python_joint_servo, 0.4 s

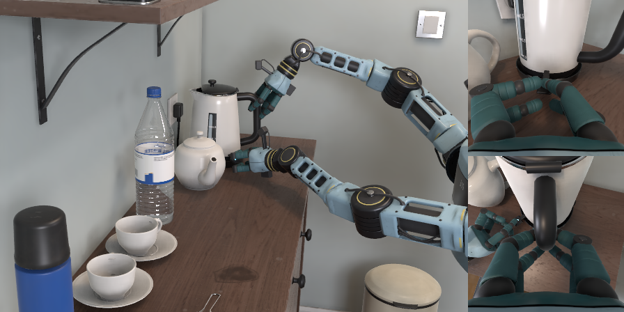R joints -47 137 55 54 -57 71 -100, 653 -368 152, 54 17 -83, 27 -96 -2, 0, tips 19 -5 129, 19 5 130, -19 12 130, -19 -9 130. L joints 81 -20 -73 38 -155 25 -45, 683 -252 41, 76 -60 -22, -62 -79 0, 0, tips 1 -1 133, 19 -13 105, -19 -12 105, -19 12 105. Torso joints 420. Camera 421 1395 626, 16 -93 -33, -98 -18 3
right.servo_j([-0.816, 2.394, 0.961, 0.948, -0.987, 1.247, -1.750])
right.gripper.move(0.000)
right.move_thumb(0.019, -0.005, 0.129)
right.move_index(0.019, 0.005, 0.130)
right.move_middle(-0.019, 0.012, 0.130)
right.move_ring(-0.019, -0.009, 0.130)
left.servo_j([1.411, -0.345, -1.279, 0.663, -2.704, 0.430, -0.784])
left.gripper.move(0.000)
left.move_thumb(0.001, -0.001, 0.133)
left.move_index(0.019, -0.013, 0.105)
left.move_middle(-0.019, -0.012, 0.105)
left.move_ring(-0.019, 0.012, 0.105)
torso.move(0.420)

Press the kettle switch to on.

right.servo_j([-0.802, 2.366, 0.960, 0.992, -0.998, 1.211, -1.738])
right.move_thumb(0.018, 0.014, 0.118)
right.move_index(0.020, -0.028, 0.104)
right.move_middle(-0.018, -0.024, 0.106)
right.move_ring(-0.018, 0.029, 0.101)
left.servo_j([1.505, -0.229, -1.364, 0.875, -2.635, 0.543, -0.680])
left.move_thumb(0.001, 0.000, 0.132)
left.move_index(0.019, -0.013, 0.106)
left.move_middle(-0.019, -0.013, 0.105)
left.move_ring(-0.019, 0.013, 0.105)
torso.move(0.421)
